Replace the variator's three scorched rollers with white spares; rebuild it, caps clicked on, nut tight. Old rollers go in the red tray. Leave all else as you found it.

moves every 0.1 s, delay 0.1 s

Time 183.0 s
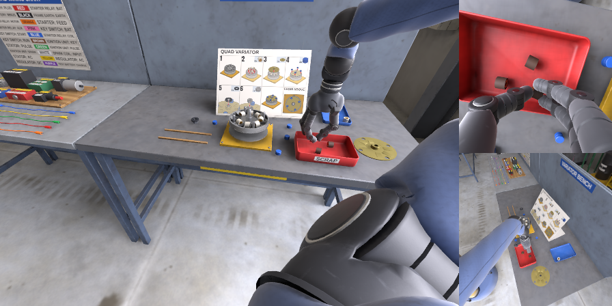C539 R580613406500600500400500506004t500484676i515505676m485516678e641480326 E457539

R500502498
hold
R500499499
hold
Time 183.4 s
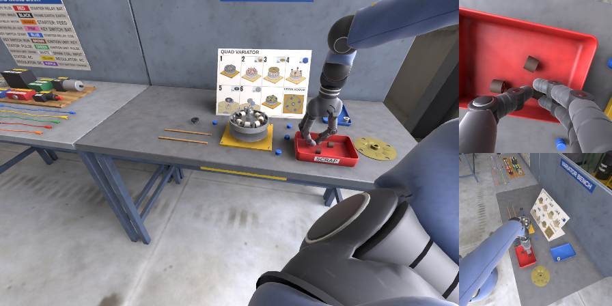C539 R580616406500600500400500506004t500484676i515505676m485516678e641481328 E457539

Rt500507497m500489495
Rt500502499i500499500m500496499
Rt500499500i500501500m500501500
Rt500498500i500503500m500502500
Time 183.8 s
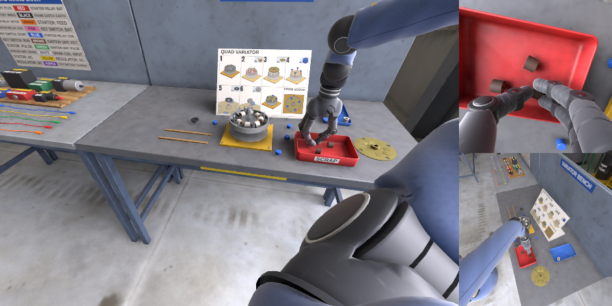C539 R580616406500600500400500506004t500484676i515505676m485516678e641481328 E457539

Rt500497500i500505500m500503500
Rt500496500i500506501m500504500
Rt500491500i500515501m500508500
Rt500494500i500514501m500505500
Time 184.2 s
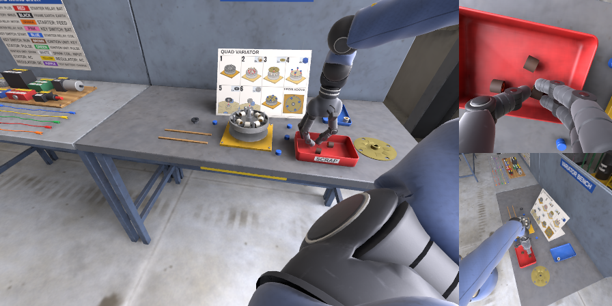C539 R580617406500600500400500506013t500480676i515510677m485520678e641481328 E457539

Ri500511501
hold
R500497499
R500489499
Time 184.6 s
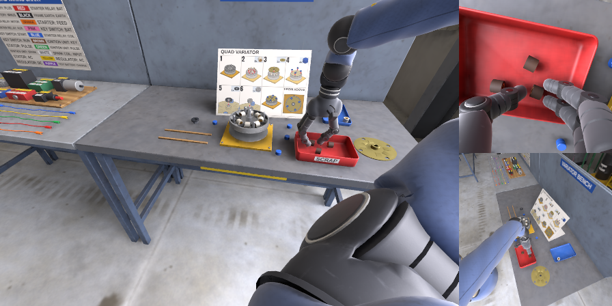C539 R580616406500600500400500506026t500474676i515523678m485524678e641481328 E457539

R500480498i500501500
R500473498500499500500
R502473501500497501500
R513480511501490506500
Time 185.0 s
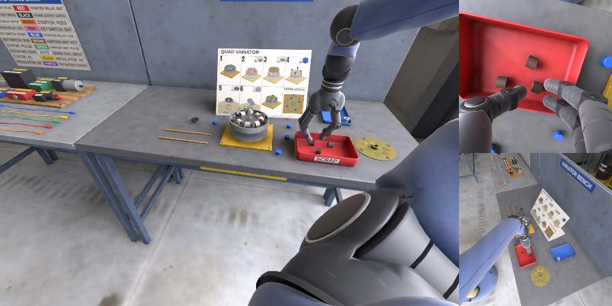C539 R580609406500600500400500505027t500474676i515523678m485524678e640477324 E457539

R525489521502482511500
R534497528503477514500
R536501530505475516500
R536502531508475516500
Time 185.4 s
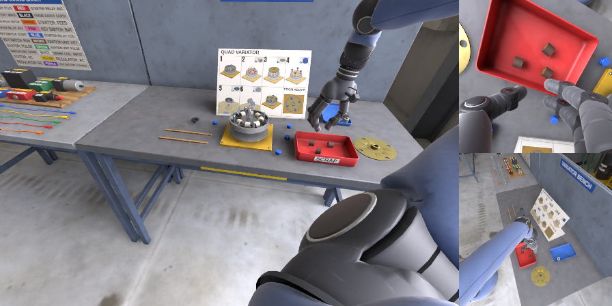C539 R589604415485599501403486481027t500474676i515524678m485524678e645479318 E457539

R536501531510475516500
R535501530511476515500
R535502531512476515500
R535503531514477515500
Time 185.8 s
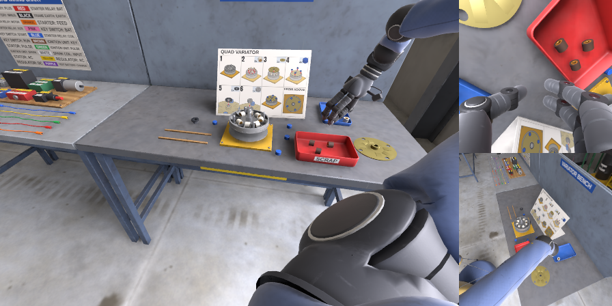C539 R604605430460592502423468444027t500474676i515524678m485524678e651488318 E457539

R536503531516478515500
R536503530517479515500
R534503530518480515500
R533503530519482515500
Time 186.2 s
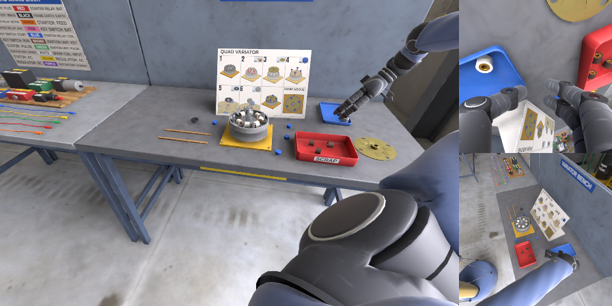C539 R621607445436577503460470413027t500474676i515524678m485524678e653502329 E457539

R530503528518484514500
R523503521515488510500
R515502513510493507500
R506498506505497504500
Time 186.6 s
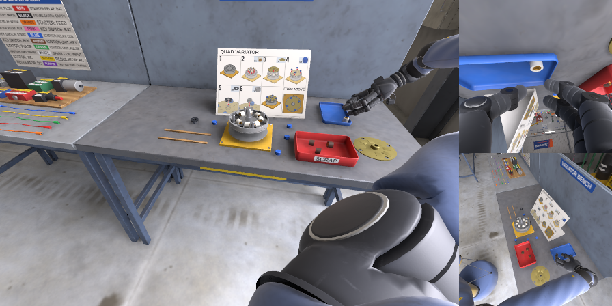C540 R632609456423564503484485402027t500474676i515524678m485524678e654514336 E457539

R500498501502500501500
R498498499
hold
hold
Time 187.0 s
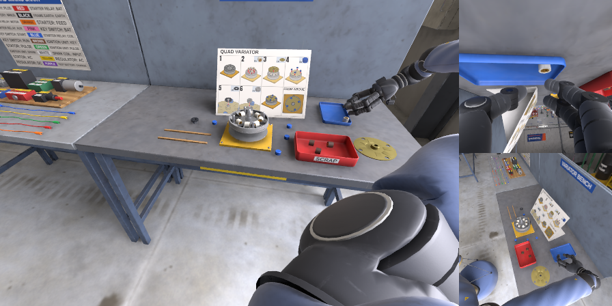C539 R633608458421561504487489401027t500474676i515524678m485524678e655517338 E457539

hold
R499499499
R499499500
hold
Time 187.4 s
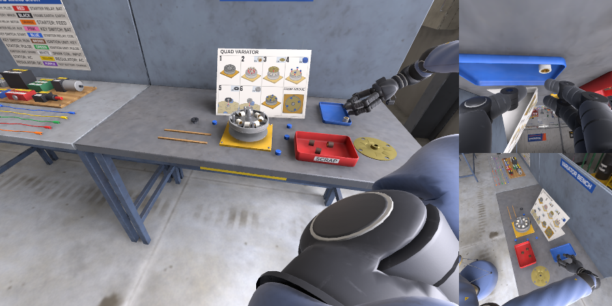C539 R633609458421561504487489401027t500474676i515524678m485524678e655517338 E457539

hold
hold
R499504499
R499509500
R499509501
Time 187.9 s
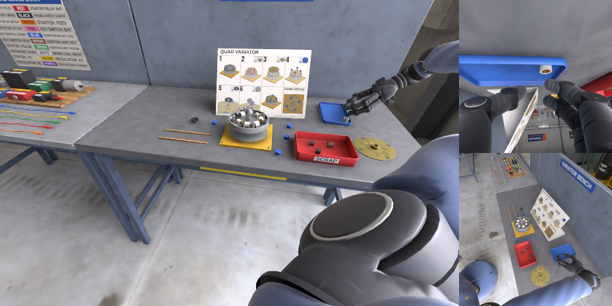C539 R633610458421561504487489401027t500474676i515524678m485524678e655518338 E457539

R500506500
hold
R500500498
hold
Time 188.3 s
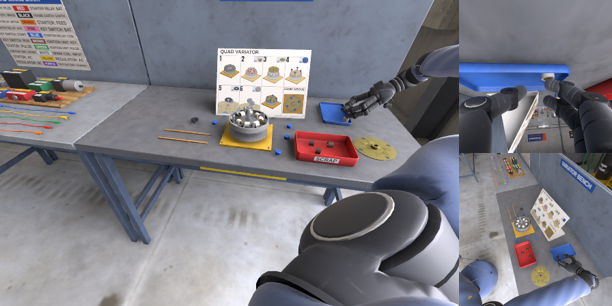C539 R633613459421561504487489401027t500474676i515524678m485524678e655520339 E457539

Ri500501501
R499500500
R497500502
R495501505
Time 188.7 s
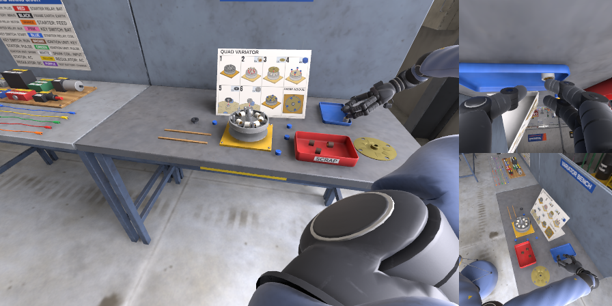C539 R633613459421561504487489402027t500474676i515524678m485524678e654520340 E457539

R493501508
R492501509
R492501509
R494501508
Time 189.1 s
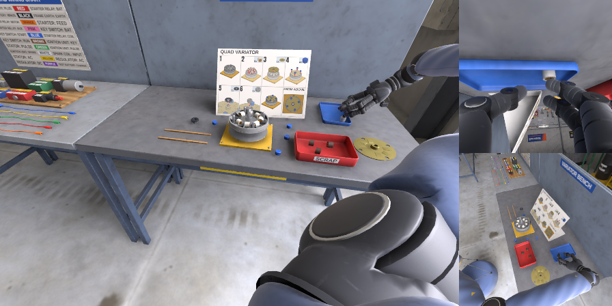C539 R631613463421561503487489402028t500474676i515526678m485524678e653521343 E457539

R495501505i500498500
R497501502i500497500
Ri500496500
hold
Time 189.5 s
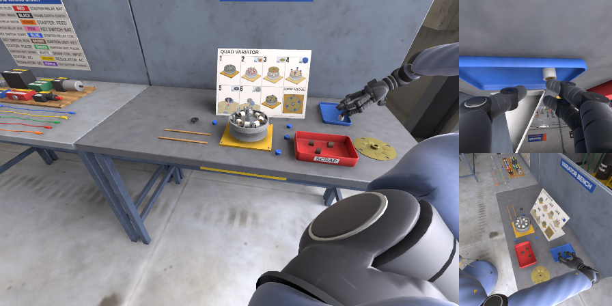C539 R630613465421561504487489402028t500474676i515526678m485524678e652522345 E457539

hold
R498500498
R498494495497501500500i500498500
R499488491493501500500
R499492486489501500500i500501500
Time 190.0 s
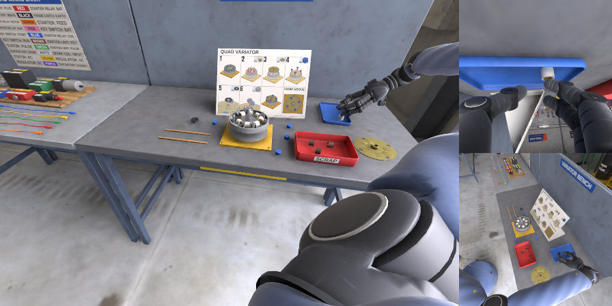C539 R630612464421561503486487402027t500474676i515523678m485524678e652521344 E457539

R500499484488502500500
R500502490492501500500
hold
hold
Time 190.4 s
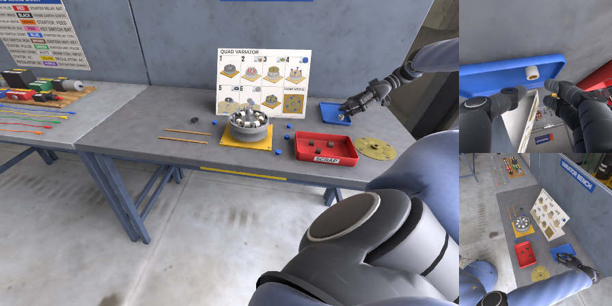C539 R630611459421562496484472405027t500474676i515523678m485524678e650518346 E457539

R499498498500500500500
hold
R500499498
R499505499
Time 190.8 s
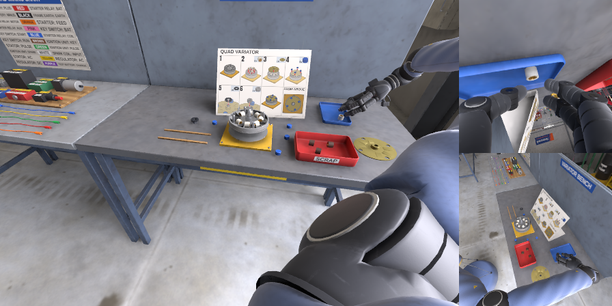C539 R630612458421561495484472405027t500474676i515524678m485524678e650518346 E457539

R497511499
R498513499
R499510499
R499505499
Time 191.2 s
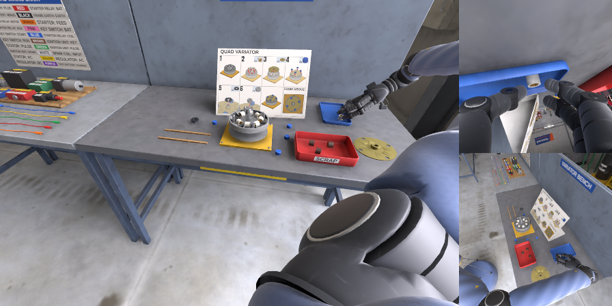C539 R629616458421561495484472405027t500474676i515524678m485524678e650520347 E457539

R499500498
hold
Rt500500501
hold
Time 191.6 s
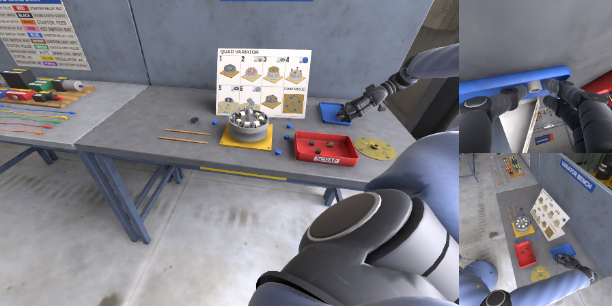C539 R629618458421561495484472405027t500475677i515524678m485524678e650521347 E457539

hold
hold
R500498498
Rt500499500
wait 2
Rt500505500i500494500m500494500
hold
Rt500505500i500494500
Rt500506500i500494500m500494500
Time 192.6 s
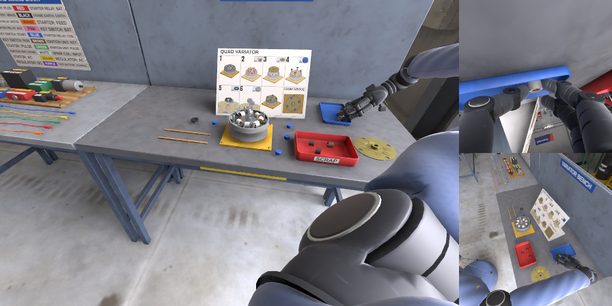C539 R629618458421561495484472405019t500478677i515519679m485520678e650521347 E457539

Rt500501500i500499500m500494500
Rm500494500
Ri500499499m500494500
Rt500500499m500494500
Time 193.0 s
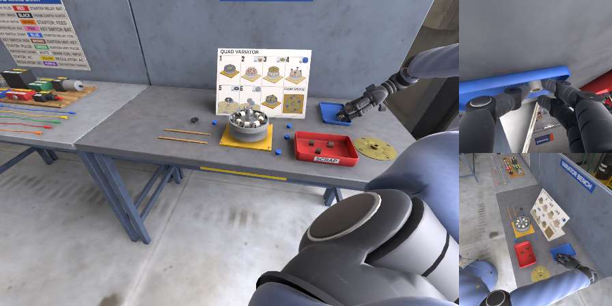C539 R629617458421561495484472405015t500479677i515519679m485513678e650521347 E457539

Rm500494500
Rt500505499i500496499m500498499
Rt500509498i500493498m500497498
Rt500512496i500490497m500496497
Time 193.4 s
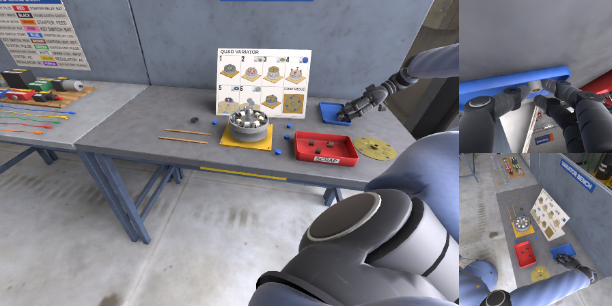C539 R629618458421561495484472405011t500480677i515519679m485508678e650521347 E457539

R500495498t500510496
R500490498i500488496m500496499
R499485499t500508497i500487495m500498499
R499481499
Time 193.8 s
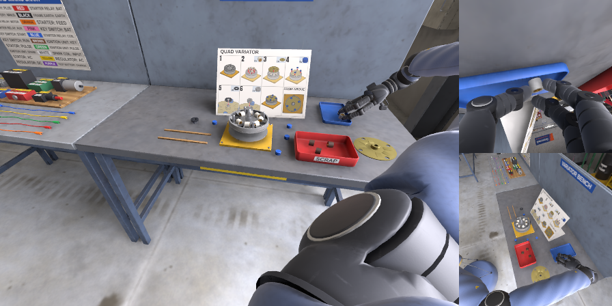C540 R629615458421561495484472405007t500483676i515520679m485504676e650520346 E457539

R500484498
R500491498
R500496499
hold
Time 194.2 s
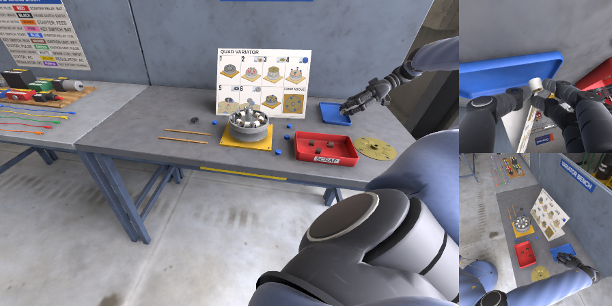C539 R629611458421562495484472405006t500483676i515520679m485503675e650517345 E457539

hold
R494492496500500496500
R487487492501500492500
R478487487501499486500
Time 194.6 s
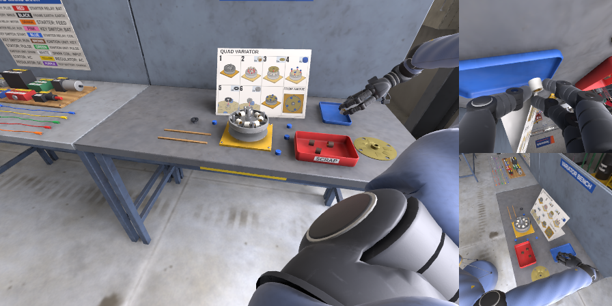C540 R628609457424565495483473405006t500483676i515520679m485503675e649515344 E457539

R471492483501499481500
R467495482501499477500
R466496482502499476500
R465496481502499476500
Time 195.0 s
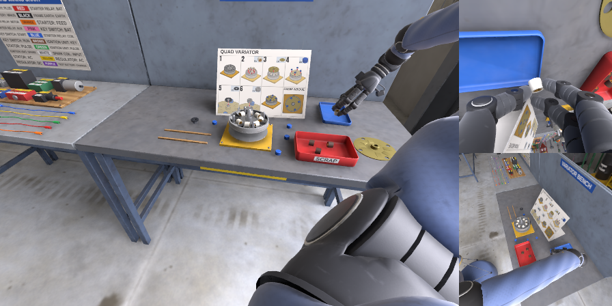C539 R616607451446584496477480405006t500483676i515520679m485503675e641492340 E457539

R465496480501499477500
R466496481501499477500
R466497481501499477500
R467501482500499478500e453472514
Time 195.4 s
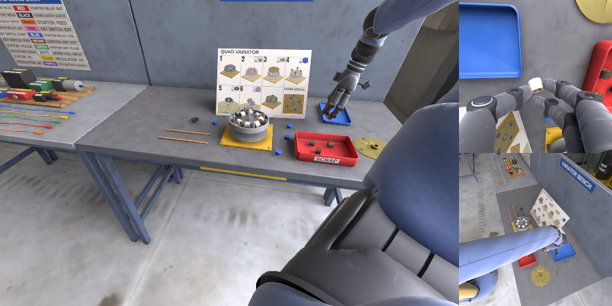C539 R602607443478598498474492404006t500483676i515520679m485503675e622469339 E457539

R470507483500499479500e467489518
R477517487500500484500e491509520
R485524491500500490500e500518522
R493521495500500495500e500515519
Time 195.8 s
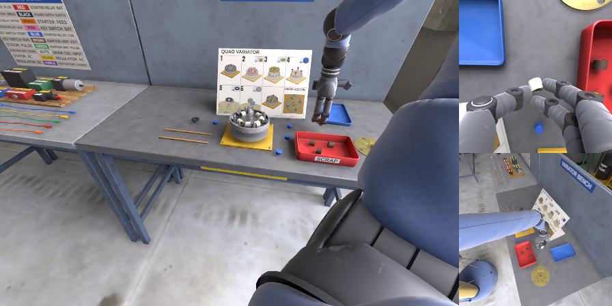C539 R592612437506600499473500404006t500483676i515520679m485503675e610462344 E457539

R497513497
R497507498
R497503498
hold
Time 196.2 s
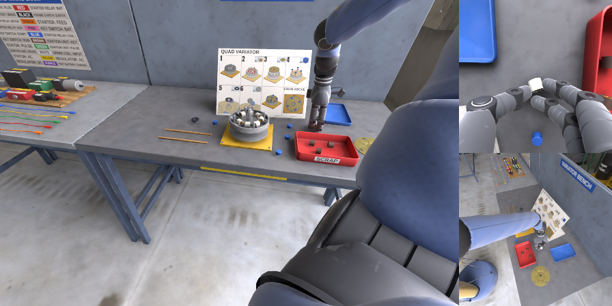C539 R590618436509600499474501404006t500483676i515520679m485503675e609466348 E457539

R500502499
hold
hold
R501501499500500500500t500505499i500490497
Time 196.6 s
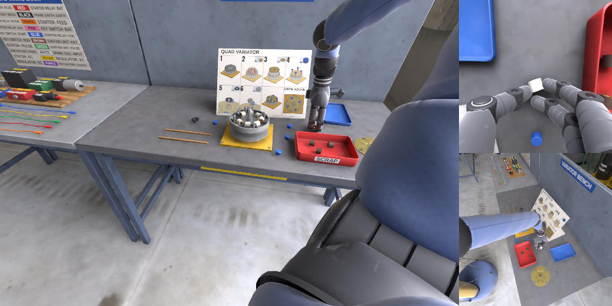C539 R590619436509600499474501404006t500483676i515520679m485503675e609466349 E457539

Rt500502499i500497499
Rt500499500i500501500m500501500
R501500498t500498500i500502500m500503500
Rt500497500i500503500m500504500
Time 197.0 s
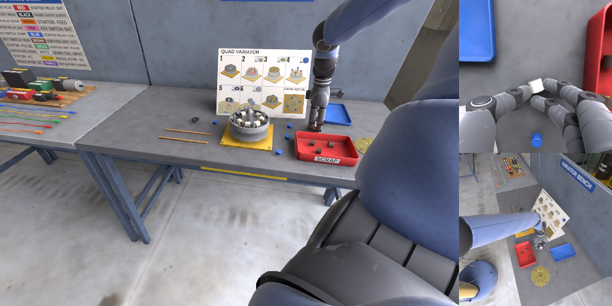C539 R590619436509600498474501404008t500481676i515521679m485503675e609466349 E457539

Rt500496500i500504500m500505500
Rt500493500i500505499m500515502
Rt500496500i500502499m500516502
Ri500499499m500513502
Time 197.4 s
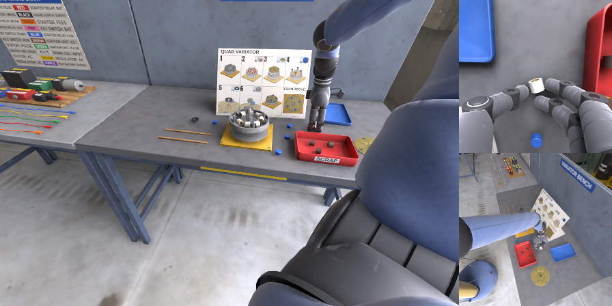C539 R590619436509600498474501404021t500476676i515526678m485513676e609466349 E457539

Ri500498500m500507501
R500498499500500501500m500504501
R501497499500500504500
R502495498500500508500
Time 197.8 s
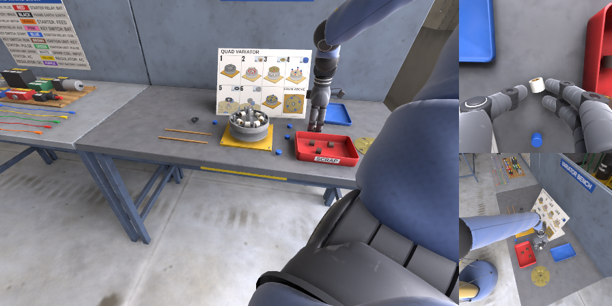C539 R590619436508600498474500404026t500475676i515524678m485523677e610466348 E457539

R502493498499500511500
R503492498499500513500
R503492498499500514500
R503492498499500514500
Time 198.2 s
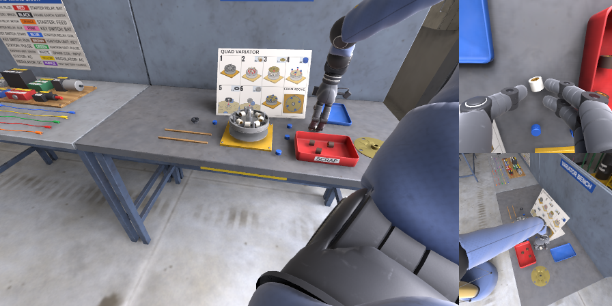C539 R591617435491600497474495404026t500475676i515524678m485524678e619470343 E457539

R502493498499501512500
R501494499499501509500
R501496499500500505500
hold
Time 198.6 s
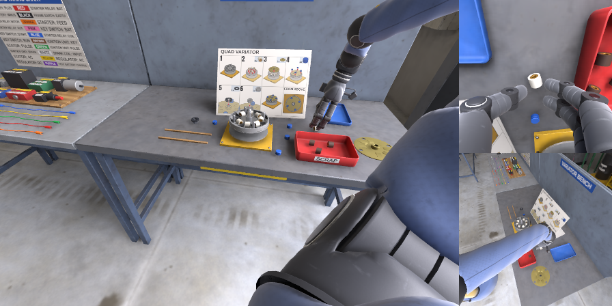C539 R591614435475597495474489404026t500475676i515524678m485524678e629475338 E457539

hold
hold
hold
R501502498
R501506497
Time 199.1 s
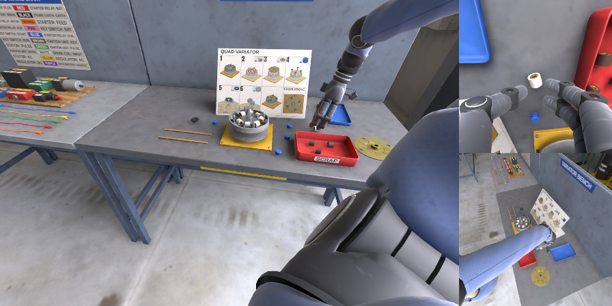C539 R591614435474597496475489404026t500475676i515524678m485524678e630476337 E457539

R502507497
R502505497
R501502498
hold
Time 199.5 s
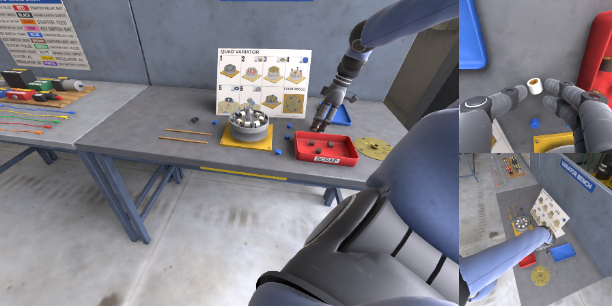C539 R592618435474597496475489404026t500475676i515524678m485524678e631477337 E457539

hold
hold
Rt500504500i500495500m500496500
hold
Rt500504500i500495500m500496500
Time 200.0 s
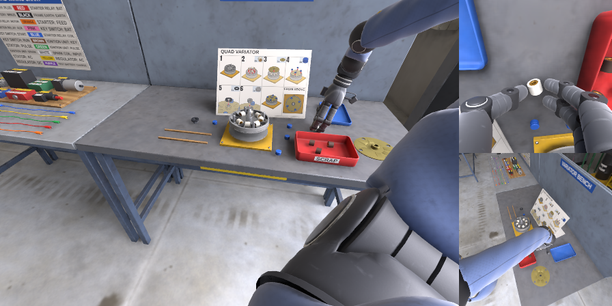C539 R592618435474597496475489404023t500477676i515522678m485522678e631477338 E457539

Rt500504500i500495500m500496500
Rt500504500i500495500m500496500
Rt500499500i500499499m500496500
Ri500500499m500496500
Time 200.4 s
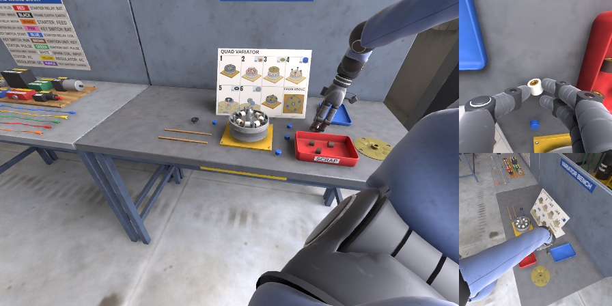C539 R592618435474597496475489404015t500480677i515518679m485518678e631477338 E457539

Rm500496500
Rm500496500
Rm500496500
Rm500496500
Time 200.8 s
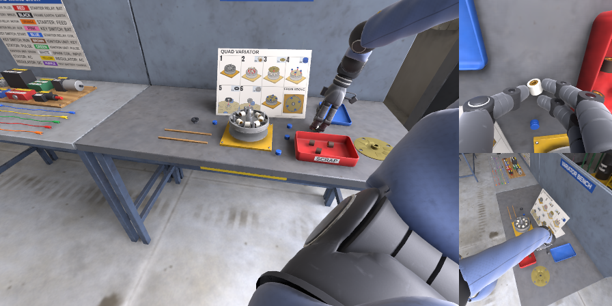C539 R592618435474597496475489404015t500478676i515519678m485513678e631477338 E457539

Rm500496500
Rm500496500
Rt500502500i500499500m500499500
Rt500506498i500495499m500497498
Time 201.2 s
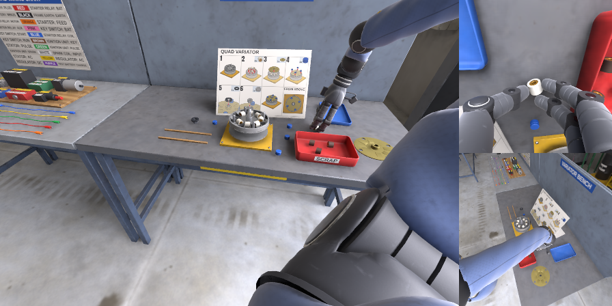C539 R592618435474597496475489404013t500478676i515519678m485509678e631477338 E457539

Rt500511496i500492497m500494497
R499496498t500511496i500491497m500493497
R499491498i500490497
R500486498
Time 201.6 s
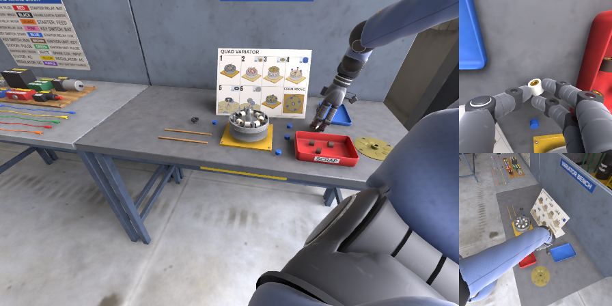C539 R592617435474597496475489404006t500483675i515518678m485503675e631477337 E457539

R500483499i500488496
R500486499m500499500
hold
hold
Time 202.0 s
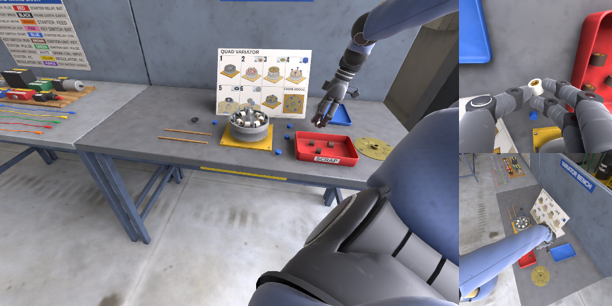C539 R592612435474597496475489404005t500483675i515519678m485501675e630474335 E457539

hold
R495488498499503500500
R488477497499508499500
R473472496499518498500
